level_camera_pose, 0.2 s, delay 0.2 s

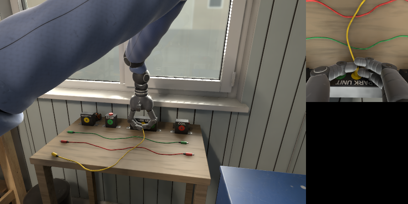R -47 435 836, 1 100 6, -98 0 19, 0, tips 0 -13 159, 15 2 160, -15 12 161. Base. Camera 467, 1 34 94, 100 -2 0
R488609459501600506402500519000t500500500i500500500m500500500 B500500500

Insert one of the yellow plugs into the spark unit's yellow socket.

R489609459501600506402500519000t500515490i500491492m500486492
